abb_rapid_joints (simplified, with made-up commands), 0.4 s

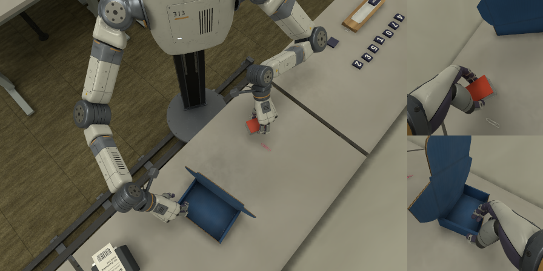R joints 45 36 -39 70 82 -66 -21, 623 -209 111, -21 26 -94, 78 62 0, 40, tips 15 20 124, 24 74 125, 6 75 125, -10 40 66, -21 39 60. L joints 22 47 -50 136 13 -92 67, 415 176 122, 0 0 -100, -100 -10 0, 49, tips 15 -15 124, 23 -79 125, 6 -79 125, -10 -43 56, -22 -41 51. Torso joints 769. Base. Camera 712 -118 1013, -33 7 -94, 26 96 -2
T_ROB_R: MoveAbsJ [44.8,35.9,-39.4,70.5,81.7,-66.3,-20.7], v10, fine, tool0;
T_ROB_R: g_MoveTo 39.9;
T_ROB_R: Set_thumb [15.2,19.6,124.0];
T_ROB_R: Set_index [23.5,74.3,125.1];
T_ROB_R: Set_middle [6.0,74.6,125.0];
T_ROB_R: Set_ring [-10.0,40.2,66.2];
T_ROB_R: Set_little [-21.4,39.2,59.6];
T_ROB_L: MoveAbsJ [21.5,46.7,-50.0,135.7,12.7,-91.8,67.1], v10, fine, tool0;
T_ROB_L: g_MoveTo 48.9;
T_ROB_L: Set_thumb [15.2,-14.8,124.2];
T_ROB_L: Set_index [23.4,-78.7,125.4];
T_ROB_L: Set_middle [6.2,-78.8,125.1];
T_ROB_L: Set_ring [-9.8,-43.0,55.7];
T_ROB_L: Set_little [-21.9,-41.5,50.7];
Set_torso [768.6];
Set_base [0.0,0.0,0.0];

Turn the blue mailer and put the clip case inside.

T_ROB_R: MoveAbsJ [43.9,35.2,-39.5,69.5,81.5,-65.3,-22.0], v20, fine, tool0;
T_ROB_R: g_MoveTo 32.5;
T_ROB_R: Set_thumb [15.2,23.6,124.0];
T_ROB_R: Set_index [23.5,70.2,125.1];
T_ROB_R: Set_middle [6.0,70.6,125.0];
T_ROB_R: Set_ring [-10.0,40.2,66.3];
T_ROB_R: Set_little [-21.4,39.2,59.0];
T_ROB_L: MoveAbsJ [21.6,46.4,-50.1,135.7,12.4,-92.3,67.2], v10, fine, tool0;
T_ROB_L: g_MoveTo 34.1;
T_ROB_L: Set_thumb [16.2,-32.6,121.2];
T_ROB_L: Set_index [22.7,-69.3,124.4];
T_ROB_L: Set_middle [5.5,-69.4,123.3];
T_ROB_L: Set_ring [-9.9,-43.2,55.6];
T_ROB_L: Set_little [-21.5,-41.5,50.7];
Set_base [0.1,-0.1,0.0];
